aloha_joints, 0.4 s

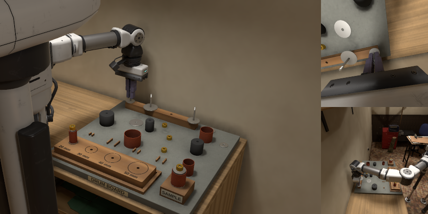R joints -45 90 90 66 90 89 159, 868 130 879, 0 0 -100, 1 100 0, 5. Torso joints 627. Base. Camera -163 -486 1455, 80 38 -46, 46 -89 7
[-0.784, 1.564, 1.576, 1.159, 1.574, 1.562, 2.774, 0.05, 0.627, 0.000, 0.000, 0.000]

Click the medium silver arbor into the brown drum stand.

[-0.786, 1.585, 1.563, 1.162, 1.561, 1.581, 2.773, 0.00, 0.627, 0.000, 0.000, 0.000]
